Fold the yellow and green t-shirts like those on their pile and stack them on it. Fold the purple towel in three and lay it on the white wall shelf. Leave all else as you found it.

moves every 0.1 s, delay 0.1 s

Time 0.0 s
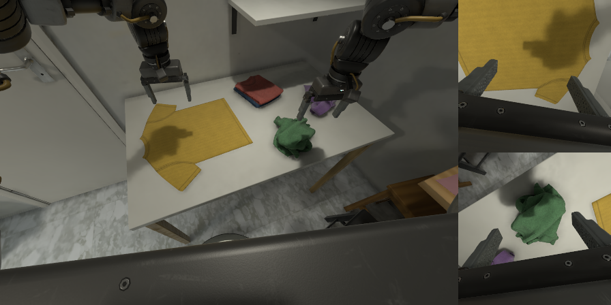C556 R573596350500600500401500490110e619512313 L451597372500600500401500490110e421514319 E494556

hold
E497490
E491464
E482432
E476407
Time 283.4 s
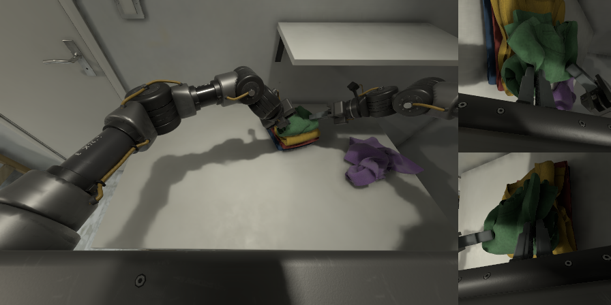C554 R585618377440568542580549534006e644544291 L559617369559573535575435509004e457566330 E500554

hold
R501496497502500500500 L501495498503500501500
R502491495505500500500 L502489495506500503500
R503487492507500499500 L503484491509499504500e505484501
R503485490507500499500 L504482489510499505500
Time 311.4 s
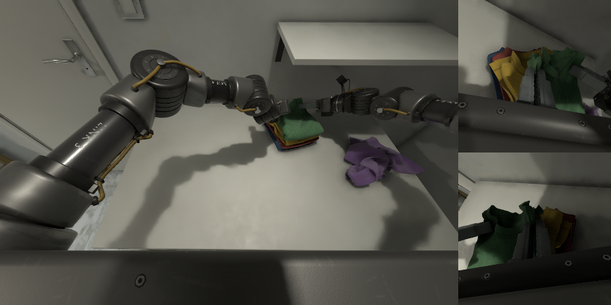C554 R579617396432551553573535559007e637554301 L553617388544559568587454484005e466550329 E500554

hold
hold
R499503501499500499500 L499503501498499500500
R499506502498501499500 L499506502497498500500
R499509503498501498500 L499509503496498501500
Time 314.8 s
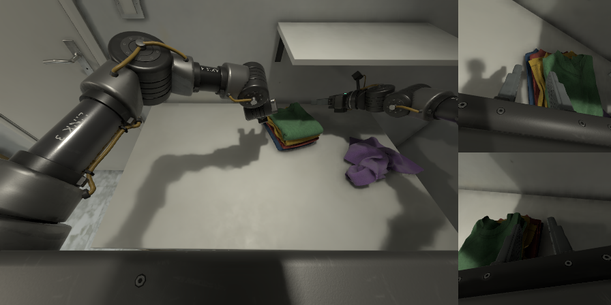C554 R596616402443553563581526552040e639552299 L536616383527570566593464500039e460543330 E500554

hold
hold
R505496491500501499500 L495497494501501500500
R511493482499502499503 L490493489502502500500
R517490473499503499500 L485490484503503500500
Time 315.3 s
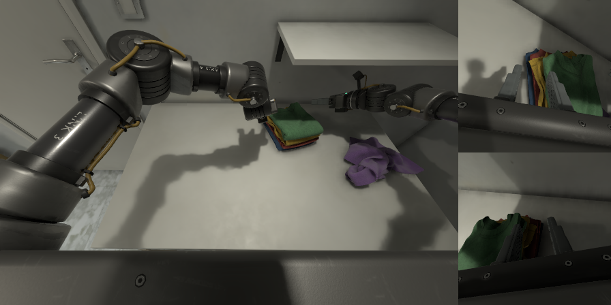C554 R597615400444553563582526552040e641550295 L535615382528570566593464498039e457541330 E500554

R518489470499503499504 L483489481504504500500
R519491468498503498500 L480488482504505500500
R519493468497503498500 L477487484504505501500
R518495468496504497500 L473487486504506502500e471482500
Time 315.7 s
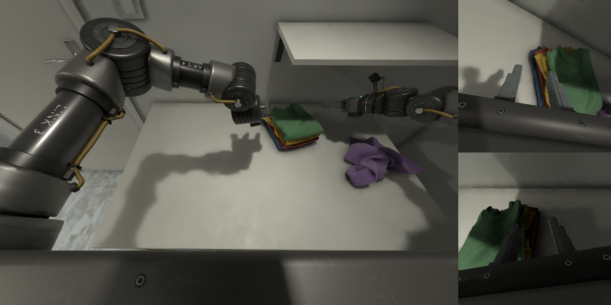C554 R605611388448556564585525547044e650547282 L528610375532566568593465491039e447537332 E500554

R517496467495505497503 L470486488504507502500
R516496466494506496500 L465485491505508502500
R515497466492507495500 L460485493506509503500
R514497466491507494500 L457485494506510504500
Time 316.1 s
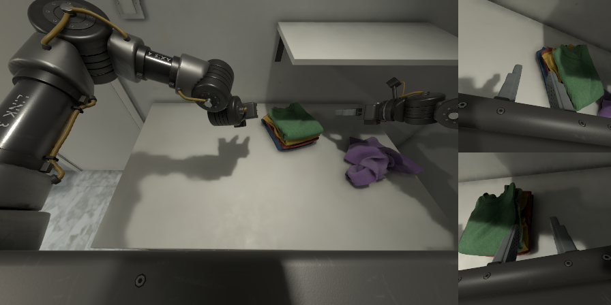C554 R612610374456563564589524538047e655545269 L514604370537562569593468479039e430531332 E500554

R512498467490507493500 L457484494506510504500
R510498469489507493500 L459485493506510504500
R507499472489506494503 L460487492507511504500e441499483
R504502474487506494500 L460488491507512504500e437504478
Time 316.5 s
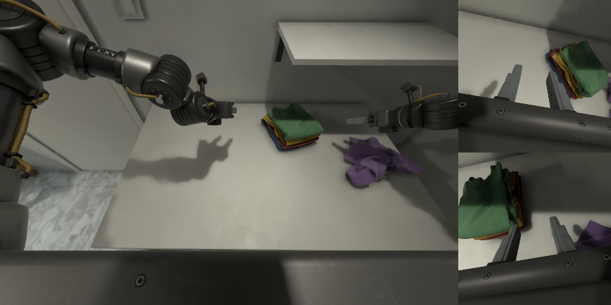C554 R617609360468575558595520526047e657544261 L497598368543558569590477463039e406529327 E500554

R501506475486506494500 L461489489508513504500
R499508477485505494500 L461489487509514503500
R499511478483505494500 L460490486510515504500
R499512479483505494500 L462490486510514504500
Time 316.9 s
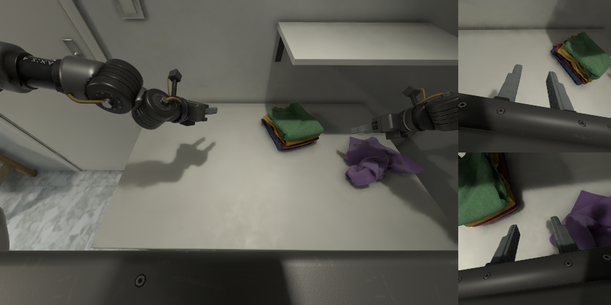C554 R617611350479587545598516515050e656541264 L481593363553553567582487445039e379535314 E500554

R499512481484505494500 L467491488509513503500
R500511485487504495500 L473493490507511503500
R500509489490503496500 L480495492506509502500
R500505493494501498500 L489496495e485502483
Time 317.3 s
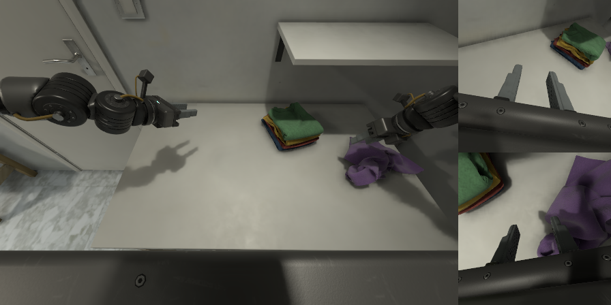C554 R617616343488595527599511506050e654537272 L468590358561548563572498431039e363542300 E500554

L496499498501502500500
hold
hold
hold
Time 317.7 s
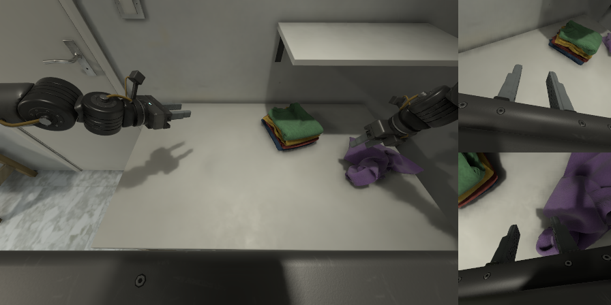C554 R617617342489596524599510505050e653537273 L466589357563547562570500428039e362541298 E500554

R507498498501503502500
R514497496501507504500
R521495493502510506500
R524494492502511508500 L501499500
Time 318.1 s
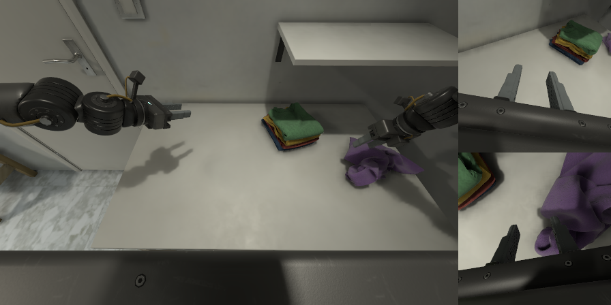C554 R621616341487596526599514499050e655540267 L466589357563547562570500428039e362541298 E500554

R527494491503512509500
R529493491503513509500
R531493490503514509500
R533493490503514510500
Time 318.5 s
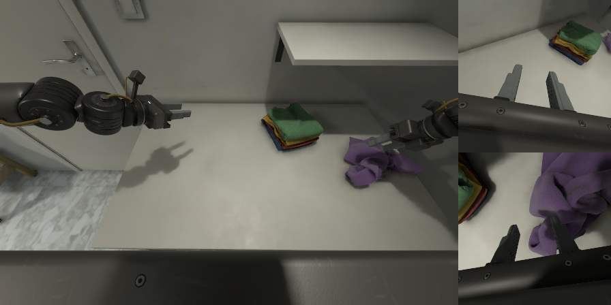C554 R632613337480592532595527482050e659546253 L466589357563547562570500428039e362541298 E500554

R534494489503515511500
R535495489503515511500
R535497489503515510500
R535498489503514509500
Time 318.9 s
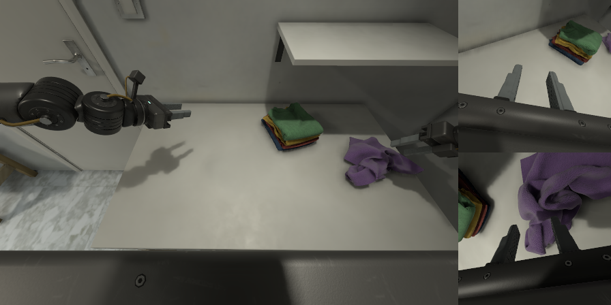C554 R646611332474587541584542465050e660553242 L466589357563547562570500428039e362541298 E500554

R536501488503514509500e499518480
R538505487503514510500
R542509486503515510500
R545513484503515510500
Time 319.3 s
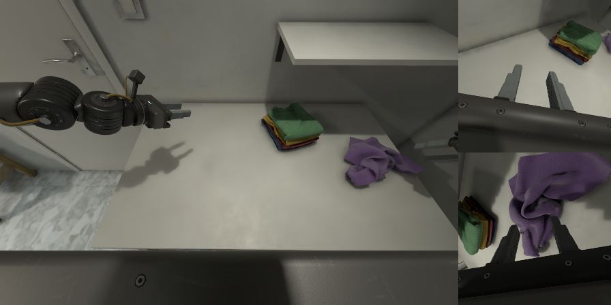C554 R662612327471581551569554452050e660559234 L466589357563547562570500428039e362541298 E500554

R546516484503515510500
R544518484503515510500
R541519486503515510500
R536520488503514509500e499507500
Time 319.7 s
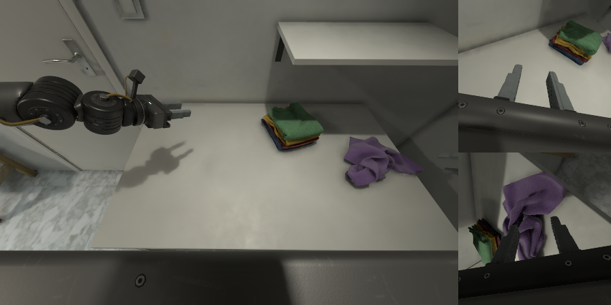C554 R680618320471575560548566442050e660561231 L466589357563547562570500428039e362541298 E500554

R527520491502513508500
R519519494502512507500
R513518497502510506500
R509515500502508505500
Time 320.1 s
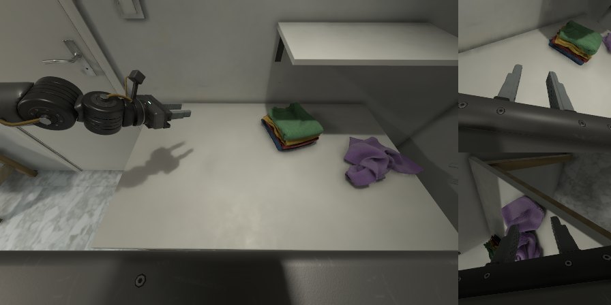C554 R690627317474569567529572437050e659564231 L466589357563547562570500428039e362541298 E500554

R505510501501505504500e499501499
Re499499499
hold
hold
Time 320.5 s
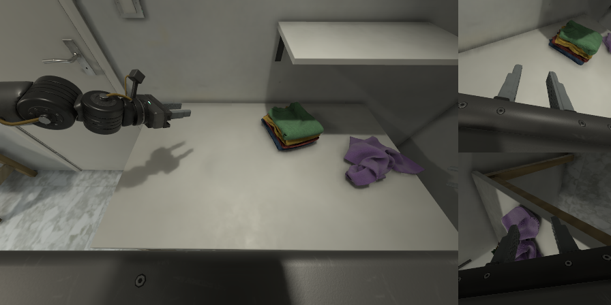C554 R692630317475567570522574437050e659564231 L466589357563547562570500428039e362541298 E500554

hold
R499499501499498497500
R498499502498495494500
R496498503497493492500e503488505
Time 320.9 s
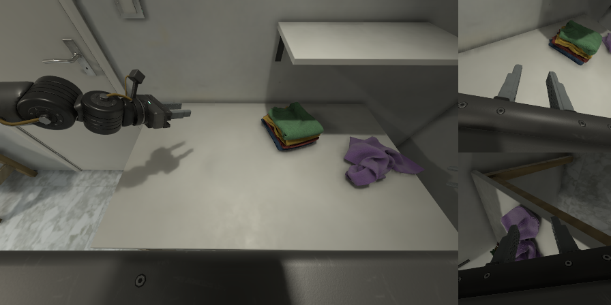C554 R692630318476569568527572437050e659563231 L466589357563547562570500428039e362541298 E500554

R496498503497491491500e502486507
R496499503496490490500e501487508
R496498503496490489500e502491508
R495499503495489488500e500491508
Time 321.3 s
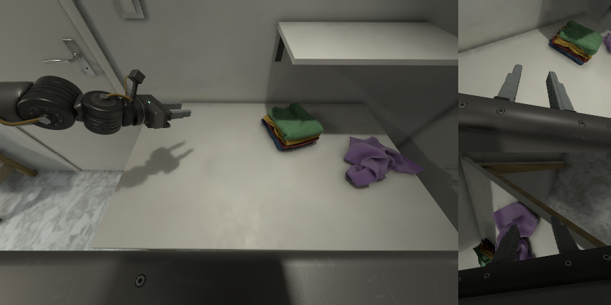C554 R690629318477576561545564437050e660558234 L466589357563547562570500428039e362541298 E500554

R495497505496488487500e501492509
R494499504495487487500
R495497505495488487500
R495499505495488487500
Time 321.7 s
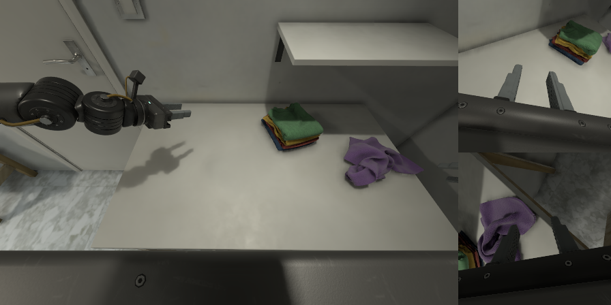C554 R688629321482583552566550443050e660556238 L466589357563547562570500429039e362541298 E500554

R495499505495488487500
R495499505495487487500
R495499507495488487500
R495503508495488487500
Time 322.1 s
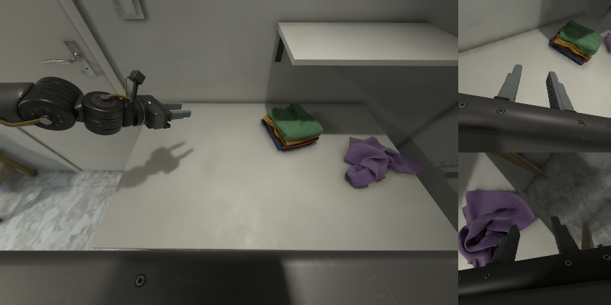C554 R686629323490589544583532454050e660554242 L466589357563547562570500429039e362541298 E500554

R495508508495488487500
R495516509495488488500
R496522510496490489500
R497522508498494493500
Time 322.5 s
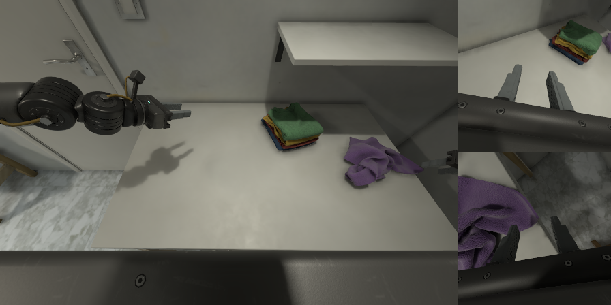C554 R685634327499593536593514467050e660552248 L466589357563547562570500429039e362541298 E500554

R499518504
R500514502
R500512502500500500500
R500510502
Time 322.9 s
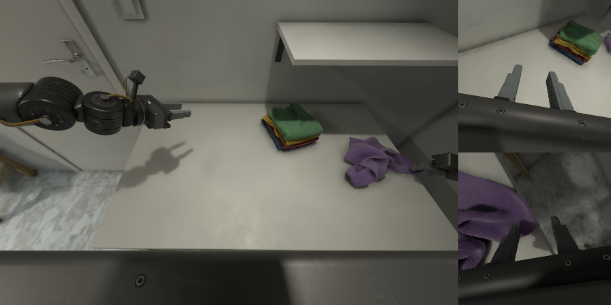C554 R684641328501593536594511469050e660553251 L466589357563547562570500428039e362541298 E500554

R500508501
R500505500
hold
hold
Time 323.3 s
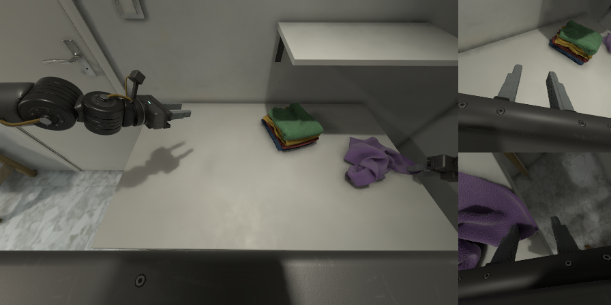C554 R684643329501593536594511469050e659553252 L466589357563547562570500428039e362541298 E500554

hold
R499499501500501498493
R497498501499501496486
R496498501499501496500
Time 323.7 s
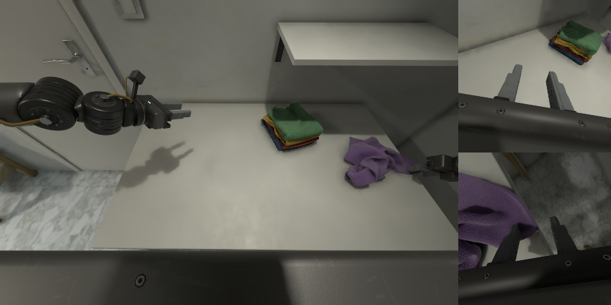C554 R684643329503594535594509468035e659553252 L466589357563547562570500428039e362541298 E500554

R496499501499501497493
R496500501
R496500502499500500492
R496499502
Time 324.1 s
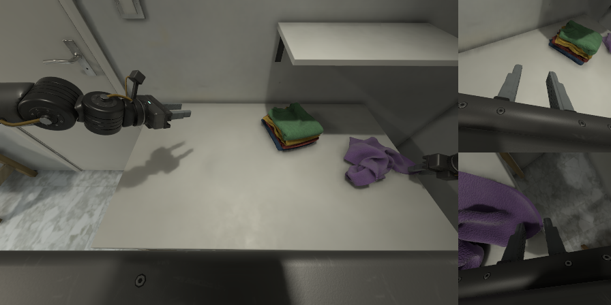C554 R682643329506594534594506467020e659553252 L466589357563547562570500428039e362541298 E500554

R496499502500500500493
R495499501
R496500501501500500495
R496500501
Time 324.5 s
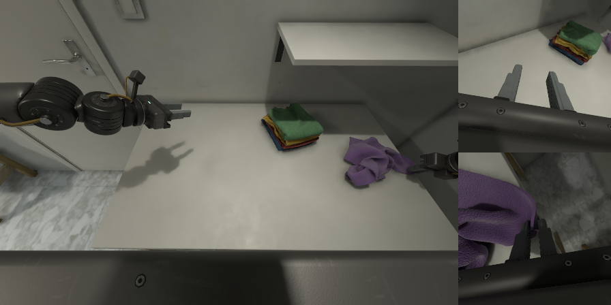C554 R680643330506594534594506467007e660553252 L466589357563547562570500428039e362541298 E500554

R496500502
hold
hold
hold
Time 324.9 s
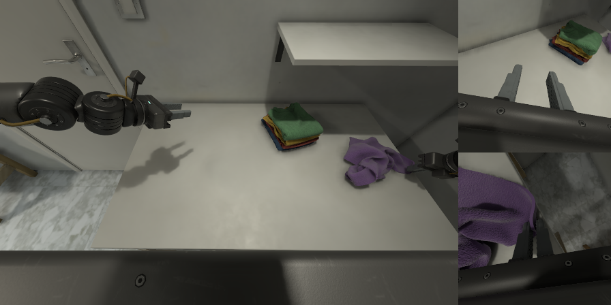C554 R679643331506594535594506467007e659553252 L466589357563547562570500428039e362541298 E500554

R500500500500500500495
R499500500
hold
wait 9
R498488498501498501500
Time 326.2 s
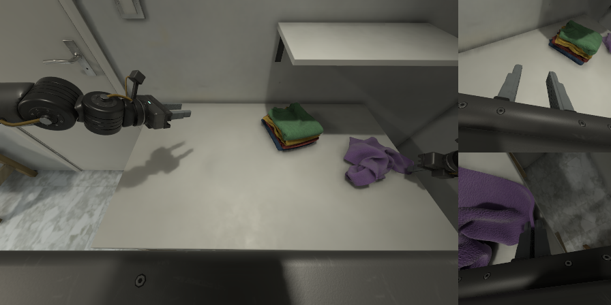C554 R679643331506594535594506467003e659553252 L466589357563547562570500428039e362541298 E500554

R495476496503496501500
R493466494505494501500
R491462493506493502500
R490460493507492502500
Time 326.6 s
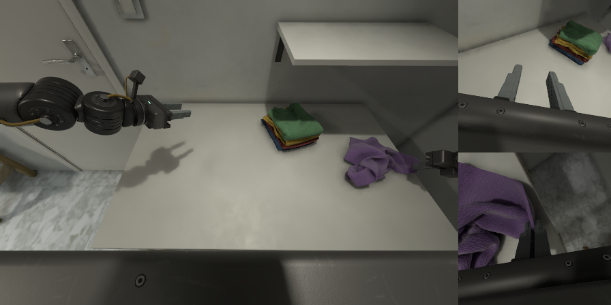C554 R677632329503592540596509473003e660553242 L466589357563547562570500428039e362541298 E500554

R488460493507492502500
R486460493508491502500
R483461493508491503500
R481461493509490503500
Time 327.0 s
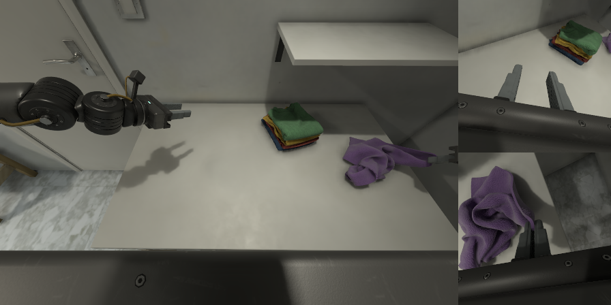C554 R672616326495587549598513486003e660556232 L466589357563547562570500428039e362541298 E500554

R478460493509489502500
R475460493510488502500
R473459493510488503500e498499482
R473459494510488503500e498494483
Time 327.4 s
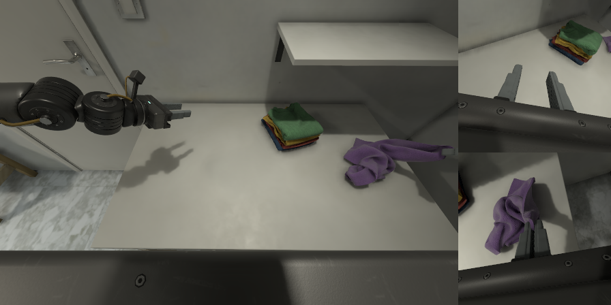C554 R663599323485579559599517503003e659558223 L466589357563547562570500428039e362541298 E500554

R473459494510488503500e498491484
R472459495510488503500e497495487
R473460496510488503500e498497491
R474460497510488503500e498498494
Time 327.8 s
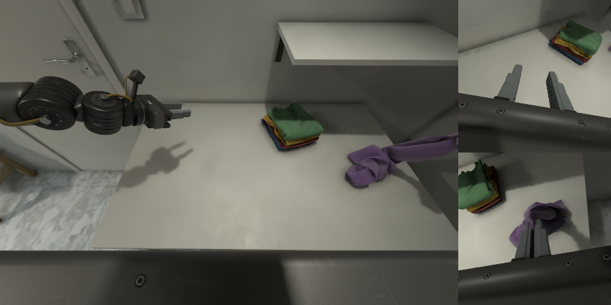C554 R652582320472570566596518521003e658555218 L466589357563547562570500428039e362541298 E500554

R475459497511488503500e500496494
R475459497511487503500
R475459498511487503500
R475458499511487503500
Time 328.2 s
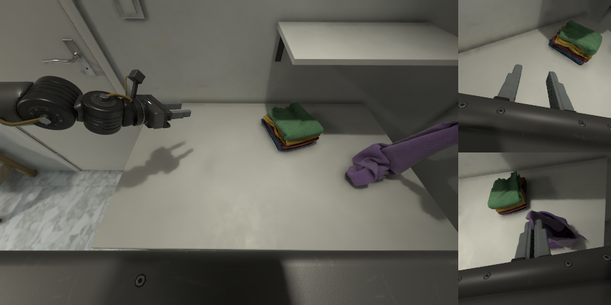C554 R642566319459558570590517540003e658554217 L466589357563547562570500428039e362541298 E500554

R476459499511487503500
R475459499511488503500
R474460500510489503500
R474462500509490503500
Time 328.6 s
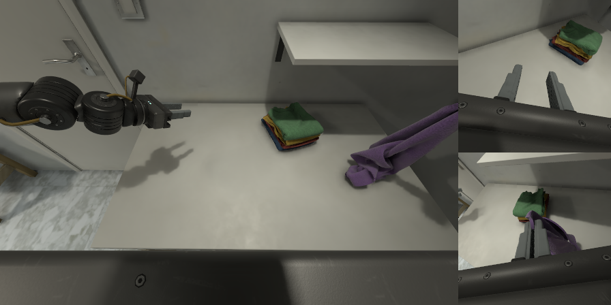C554 R631549319445546570582512556003e659553220 L466589357563547562570500428039e362541298 E500554

R474463501509490502500
R472464502508491502500
R470464503506493502500
R467463504506494502500
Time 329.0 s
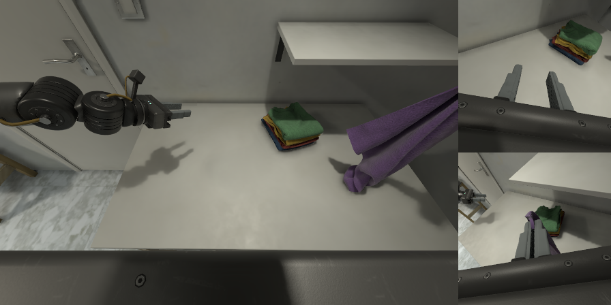C554 R620534319435537567573508568003e660551227 L466589357563547562570500428039e362541298 E500554

R465464504506494501500
R464464504505494501500
R465466504505494501500
R467469505505495502500
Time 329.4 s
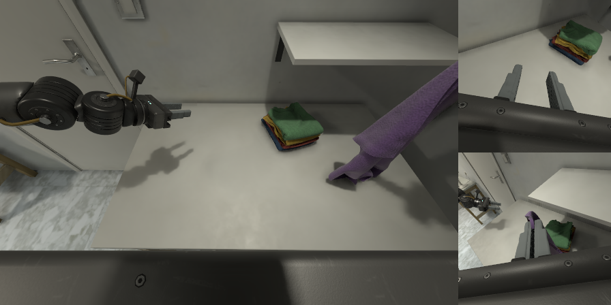C554 R606519321429531564568504574003e660546238 L466589357563547562570500429039e362541298 E500554

R471472504504496502500
R476476503503496501500
R481482502502497501500
R490490502
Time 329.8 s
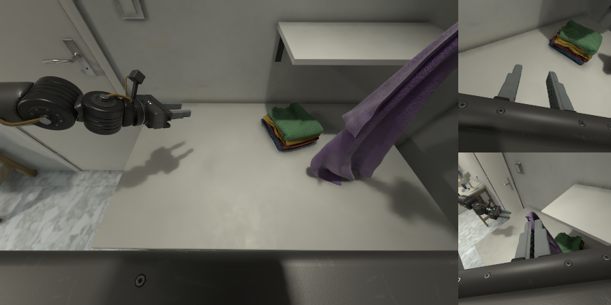C554 R595508323425527561563501578003e660542247 L466589357563547562570500429039e362541298 E500554

R497496500501499500500
hold
hold
R500500500
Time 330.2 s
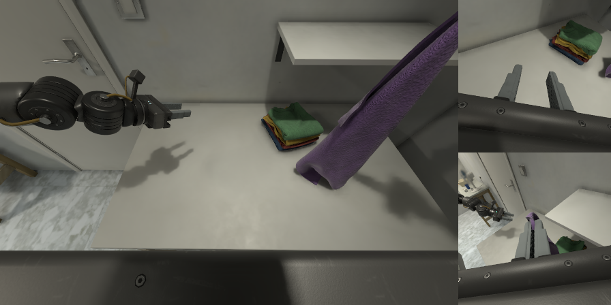C554 R593507323425526560562500578003e659541248 L466589357563547562570500428039e362541298 E500554

hold
hold
hold
hold
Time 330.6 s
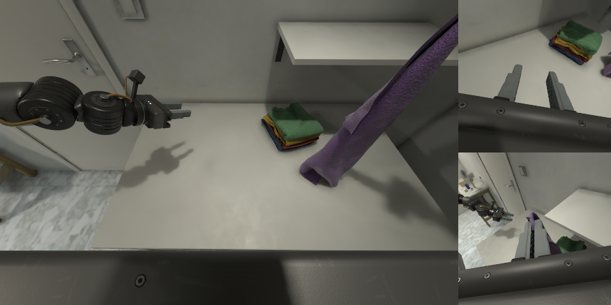C554 R593507323425526560562500578003e660541248 L466589357563547562570500428039e362541298 E500554

hold
hold
hold
hold
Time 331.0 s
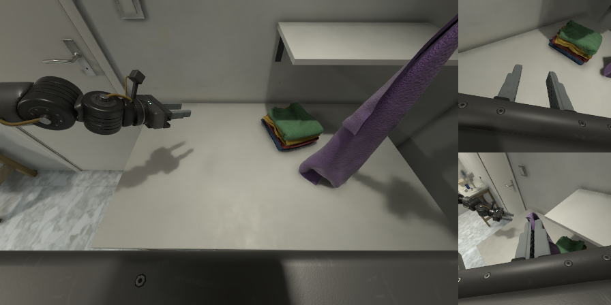C554 R593507323425526560562500578003e660541248 L466589357563547562570500428039e362541298 E500554

hold
hold
hold
hold
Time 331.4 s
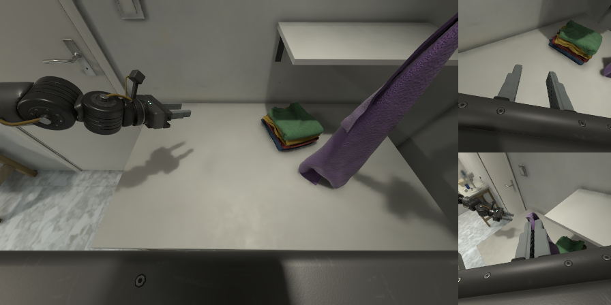C554 R593507323425526560562500578003e659541248 L466589357563547562570500428039e362541298 E500554

hold
hold
hold
hold
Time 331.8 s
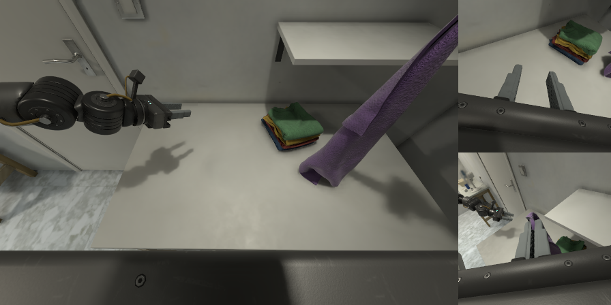C554 R593507323425526560562500578003e659541248 L466589357563547562570500428039e362541298 E500554

hold
hold
hold
hold
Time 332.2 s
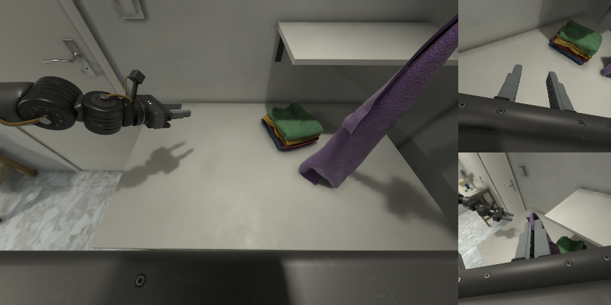C554 R593507323425526560562500578003e660541248 L466589357563547562570500428039e362541298 E500554

hold
hold
hold
hold
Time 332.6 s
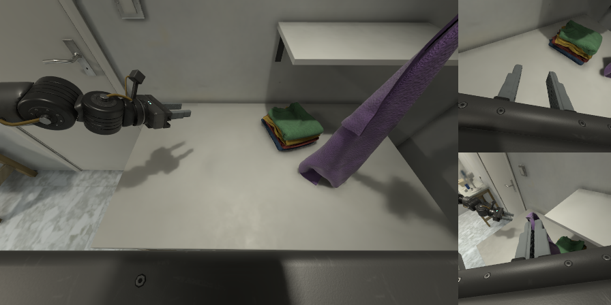C554 R593507323425526560562500578003e660541248 L466589357563547562570500428039e362541298 E500554

hold
hold
hold
hold
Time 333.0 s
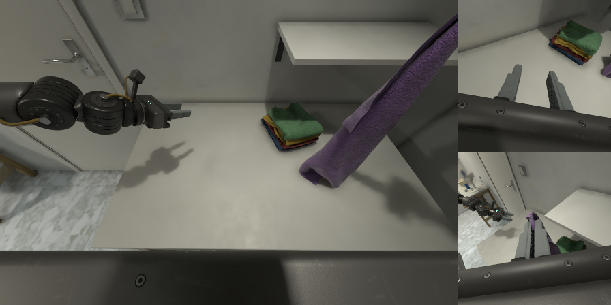C554 R593507323425526560562500578003e659541248 L466589357563547562570500428039e362541298 E500554

hold
hold
hold
hold
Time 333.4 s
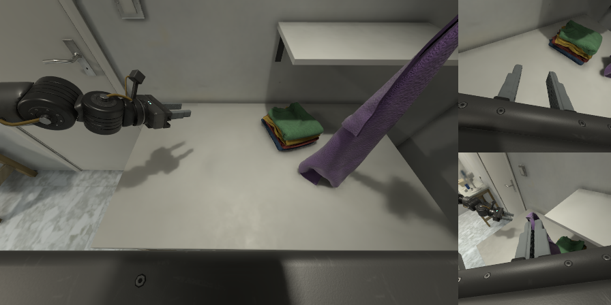C554 R593507323425526560562500578003e660541248 L466589357563547562570500428039e362541298 E500554

hold
hold
hold
R493493501501500501500
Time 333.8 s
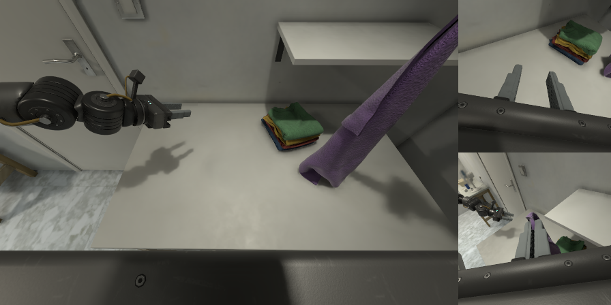C554 R593507323425526560562500578003e660541248 L466589357563547562570500428039e362541298 E500554

R486485502e498491509
R479478504502501502500
R475473504502501502500
R472471505502500503500
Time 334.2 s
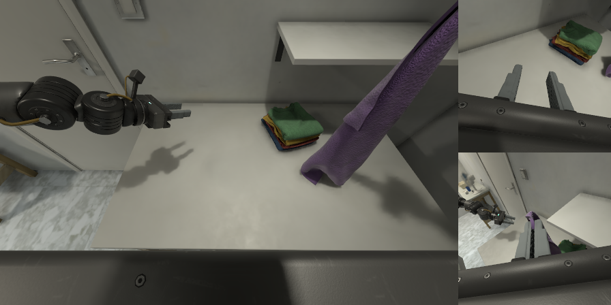C554 R587500325425524561563500577003e658536253 L466589357563547562570500429039e362541298 E500554

R472469505503500503500
R470470506503501503500
R469472506503501503500
R467475507
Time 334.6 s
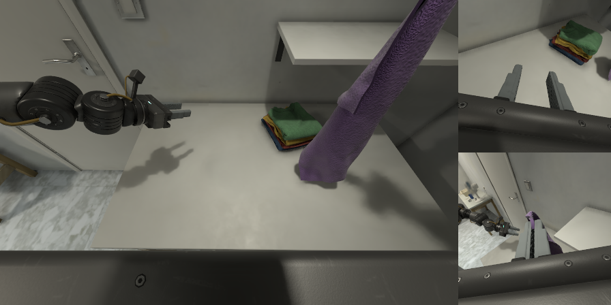C554 R575488327424519563564500577003e653527264 L466589357563547562570500429039e362541298 E500554

R467479508502500502500
R465481510503501503500
R464483511503501503500
R462484511503501503500
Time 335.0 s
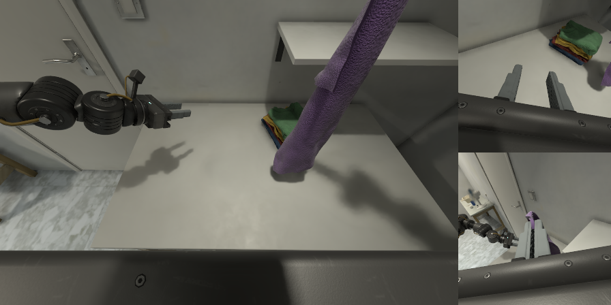C554 R559479331425514564565500576003e647518274 L466589357563547562570500429039e362541298 E500554

R461486512502500503500
R461490512502500502500
R462494511
R462497509e478483519
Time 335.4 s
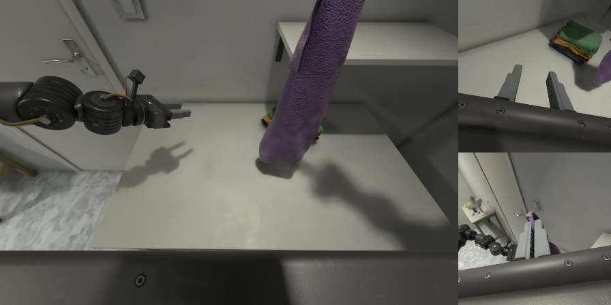C554 R545475336424511565565500576003e638511284 L466589357563547562570500429039e362541298 E500554

R460498509e477483518
R460500508
R462500508
R469499507
